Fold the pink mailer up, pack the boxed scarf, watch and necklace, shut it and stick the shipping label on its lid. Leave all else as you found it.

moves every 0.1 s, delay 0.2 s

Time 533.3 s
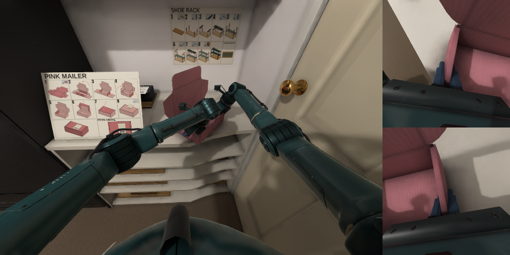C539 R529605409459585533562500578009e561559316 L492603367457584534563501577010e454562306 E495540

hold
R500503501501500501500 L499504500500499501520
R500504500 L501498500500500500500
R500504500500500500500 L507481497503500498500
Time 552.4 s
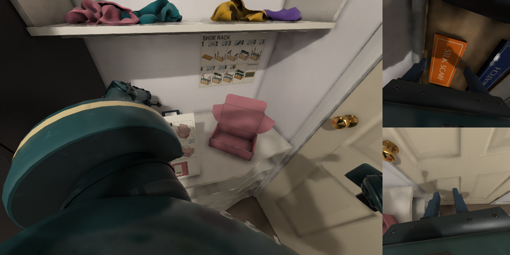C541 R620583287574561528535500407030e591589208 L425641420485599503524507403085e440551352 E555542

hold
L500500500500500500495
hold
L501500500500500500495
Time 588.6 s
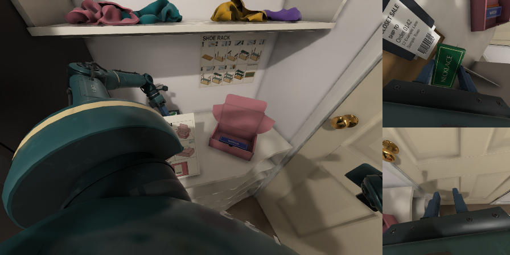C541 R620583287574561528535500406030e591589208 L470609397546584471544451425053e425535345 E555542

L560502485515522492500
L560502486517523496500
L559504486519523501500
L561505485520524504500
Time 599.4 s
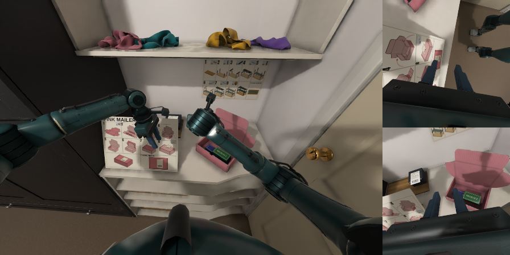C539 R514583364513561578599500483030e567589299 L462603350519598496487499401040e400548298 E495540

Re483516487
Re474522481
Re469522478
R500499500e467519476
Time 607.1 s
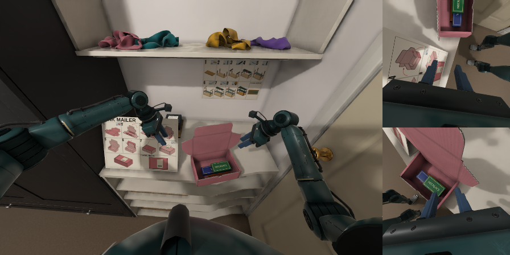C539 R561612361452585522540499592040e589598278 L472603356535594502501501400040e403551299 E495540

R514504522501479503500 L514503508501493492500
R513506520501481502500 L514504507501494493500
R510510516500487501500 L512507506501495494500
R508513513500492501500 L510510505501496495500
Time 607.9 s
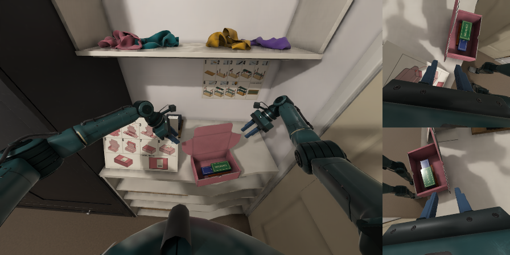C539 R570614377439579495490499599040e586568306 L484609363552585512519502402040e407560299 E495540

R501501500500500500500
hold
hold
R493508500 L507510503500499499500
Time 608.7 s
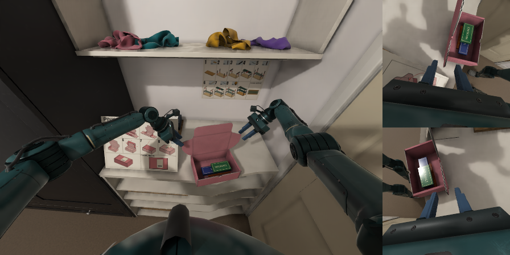C539 R567620378439579494489499599040e582564310 L489615364553584513521501402040e410563300 E495540

L503505500
hold
R500500500499500500460 L500500500500500500460
hold
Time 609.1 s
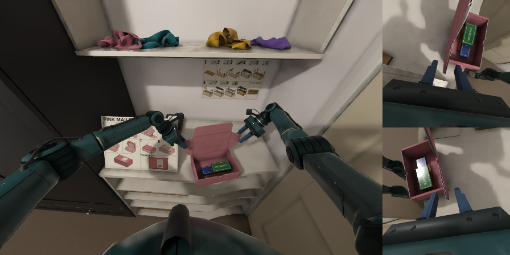C539 R564623378439579494489499599040e581567309 L492620365553584512523500403040e415565301 E495540

hold
R500500500
hold
hold
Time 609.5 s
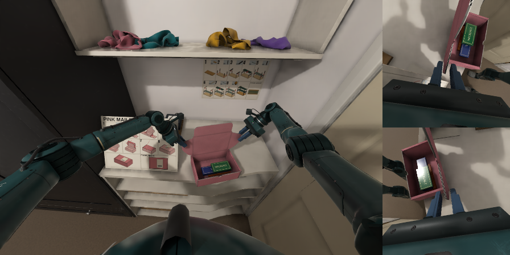C539 R564623378439579493489500599017e580565310 L492620365553584512523500403014e415565301 E495540

hold
hold
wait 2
R500500499501506500500 L501500498500493500500
R500500496501513500500 L502499496500486500500
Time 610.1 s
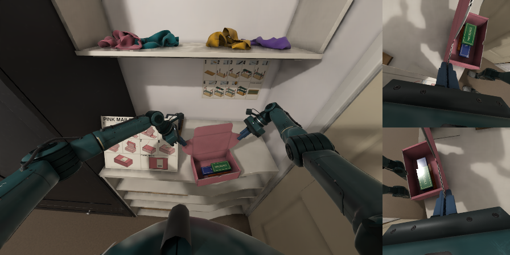C539 R564623378439579493489500599002e580565310 L492620365553584512523500403002e415565301 E495540

R500500493501515500500 L503499494500484500500
R499500493500518500500 L503500493500481499500
R498500492500523500500 L505501492499474499500
R497499490500527500500 L507500492499470499500
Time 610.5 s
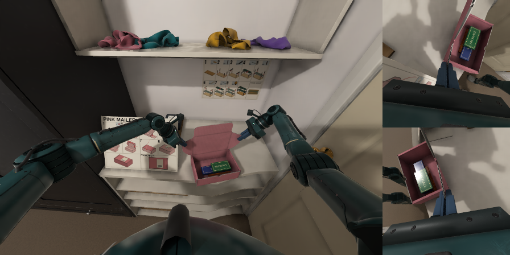C539 R564623377439579503504500600002e585578301 L492619363550584521538501408002e412565300 E495540

R496499489500529500500 L508500491499469500500
R494500489501529500500e497530462 L509501491499468500500
R493500490502529501500 L510501492500467499500
R492500490502530501500 L511501493501467499500
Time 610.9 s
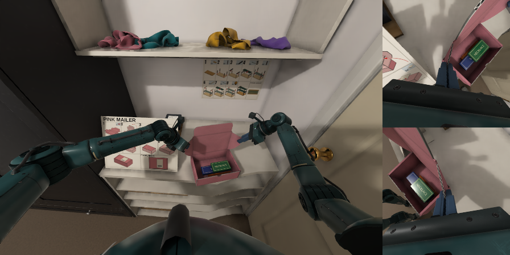C539 R563623372445579526543500590002e589593285 L495619360537584540573501432002e411566299 E495540

R491500490502530501500 L512502494502468499500
R489502491503531502500 L513502495503468499500e537513505
R488503491505531503500 L513503494504468499500e540512503
R488504490507530505500e461520468 L513504494506468499500e543513500
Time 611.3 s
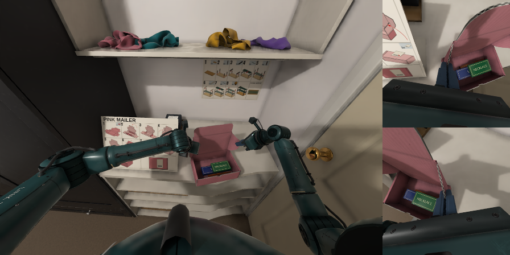C539 R560624368463578550579499562003e584604269 L499620357513582556597502475002e422572300 E495540

R489504490509529506500 L512506493509469498500e543513496
R491507489513523507500 L511509490513476499500
R496512487520510507500 L507513485520488502500
R501516486525501507500 L505518481524497505500
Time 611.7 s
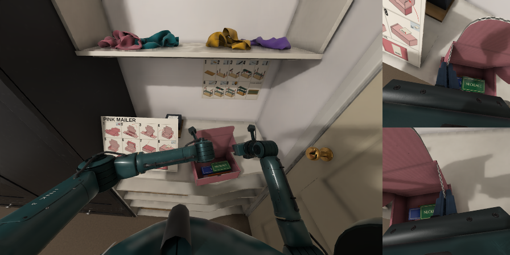C539 R556625363487571569598500518003e568613256 L505621354485575564597500522002e440577300 E495540

R502518486528498506500 L504521481526501506500
R502519488527498505500 L503523483526502507500e515517485
R502519490526498504500 L502524486525502508500e519516484
R503516492521498503500 L501520489520502507520
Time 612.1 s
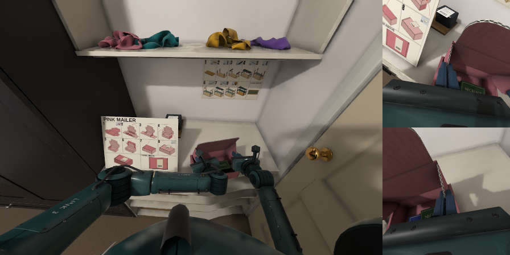C539 R556631358488541590599505511003e565614234 L507627347476548584595494531002e448585295 E495540

R502508496 L499511494510504506500
R501502499503498499500 L500503490497504504500
R501500501501496497500 L505496473481502499500
R503501501501496496500 L500489462469500495500e476495507
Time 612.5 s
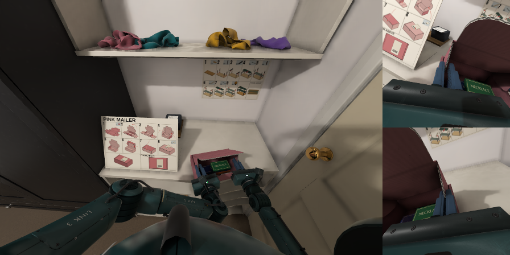C539 R557638354485512598599506514002e576612229 L508634343477519595597495525014e453590289 E495540

R502500500501498497500 L481481470464500493500e458490511
L465473483465502494500e445485512
L468461497477513503500e449474515
R500500500 L479452509489526511500e457461519
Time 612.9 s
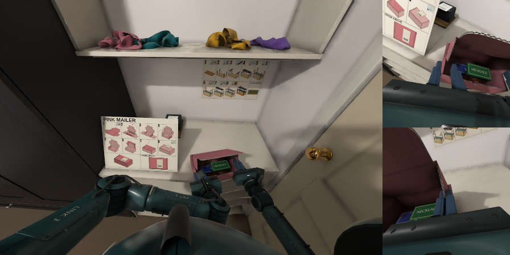C539 R557638355481512597598501519002e581610231 L505630330481556581597499524022e442588292 E495540

L490451519495532515500e466454520
L498454526497533516500e474452518
L517465528497533515500e494458517
L536478527497533515500e512467516
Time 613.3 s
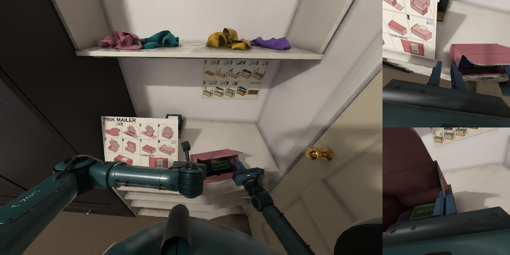C539 R557638354481512597598501519002e582610230 L496611333496572570599514491022e423573300 E495540

L547488524497533515500e526473515
L550494521497533515538e533477513
L552499518497533515500e537481510
L553502516497533515500e543483507
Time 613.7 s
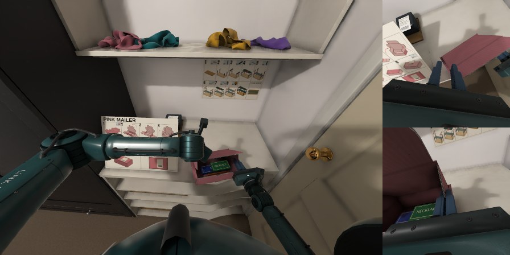C539 R557638354481512597598501519002e581610230 L509600344513576564577533445022e427558307 E495540

L553507511497530514500
L551514504497526511500
L534524491498516507500
L514531481500506502500
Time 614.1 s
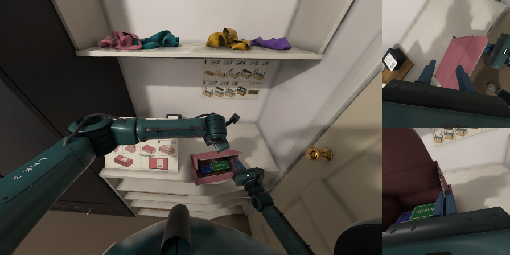C539 R557638354481512597598501519002e581610230 L531601351523583551534542416053e445550310 E495540

L503533485
L500532494
L499533500502499501500e505513496
L498530504504499502500
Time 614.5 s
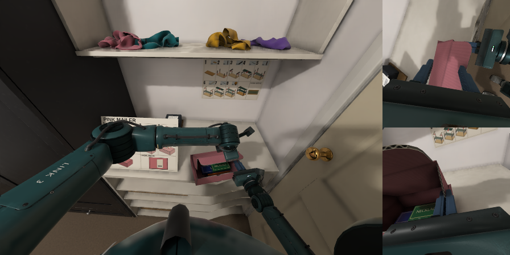C539 R558638354481511598598501519002e582610231 L541612346526585546518542411060e453555308 E495540

L497523508506500502500
L497516510506500502500
L497510508
hold
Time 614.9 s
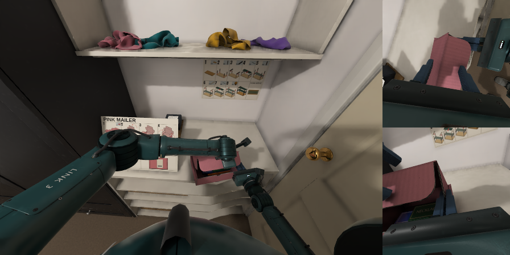C539 R557638354481512598598501519002e581610230 L541622347525583550518547414060e455560306 E495540

L498503501501499500500
hold
hold
L499500498496500500500
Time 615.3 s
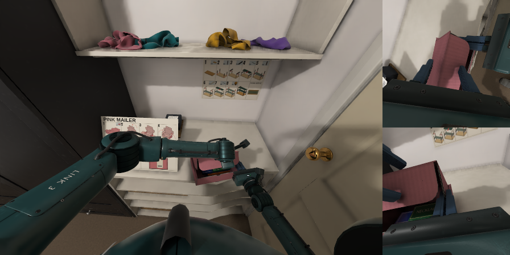C539 R557638354481512597598501519002e581610230 L540624349524581553517550415060e455561306 E495540

R500499500500499501520 L499497495492501499503
L499495495491501498500
R500499496499500500500 L499495495492500499500
R502499479489501498500 L499497497495500500500
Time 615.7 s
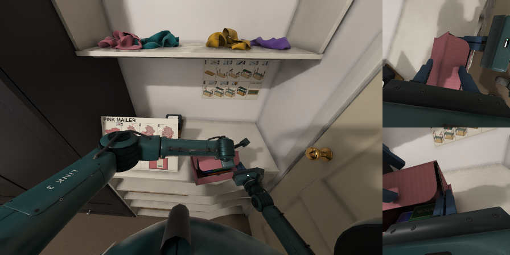C539 R557638355481512597598501519003e582610231 L540623348526584548517545412062e455560306 E495540

R508495465479503496500
R524488479475510496500
R538486504476515496478e464513513
R533490522476507496500e497511544
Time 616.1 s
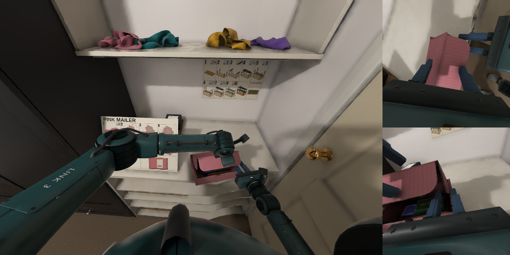C539 R559637346483528594598501517022e578609221 L540621346527587541517537409063e454559307 E495540

R519493532475495496500
R506495540475484496500
R497499543475476496500
R493502544476474497500e525471586
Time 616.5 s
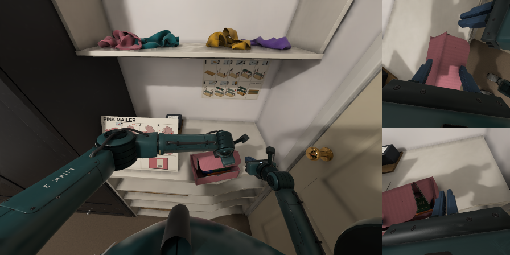C539 R571631353493561579600499510001e576613236 L540621346527587541517537409063e454559307 E495540

R490505542479476498500
R482512540484480500500
R477518537489484501500
R475519530492488502500
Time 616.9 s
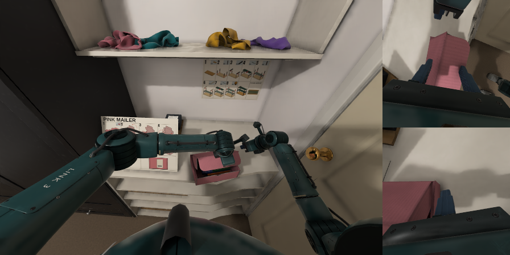C539 R568633372473584547590505544000e588601273 L540621346527587541517537409063e454559307 E495540

R478516524494492502500
R480516520494493503500
R473520509492498508500
R464525495489505514500
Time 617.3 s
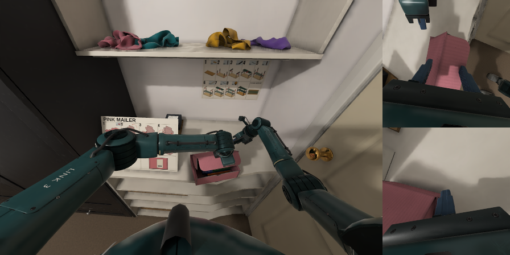C539 R559640385462588528579514560000e578589295 L540621346527587541517537409063e454559307 E495540

R472521485490507512500 L500506503502500500500
R490509484 L499512506505500501497
R501502487 L498516509508500502500
L498516510509500502494
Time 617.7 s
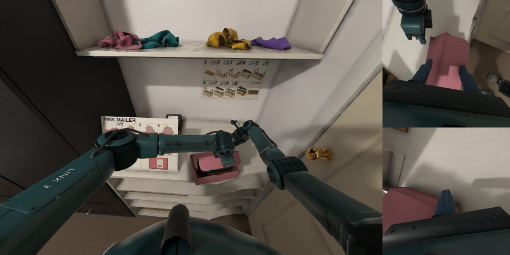C539 R546648385449584517576535555000e570583303 L540622347527587542517538409063e454560307 E495540

L498515509508499501500
L499514506506499501493
L500515501503500501500
L500517497500500500492
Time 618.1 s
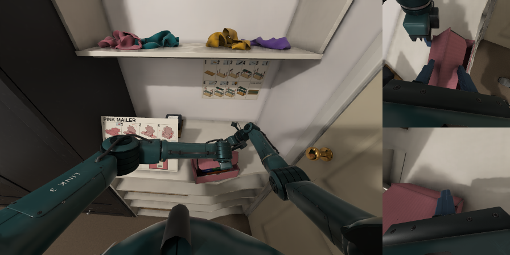C539 R547648382449584518577535554000e571588299 L540628350525582551517548414054e455563305 E495540

L500517495495500499500e503505498
L501517494490500498500
L498515493486500498503
L494513491484500497511
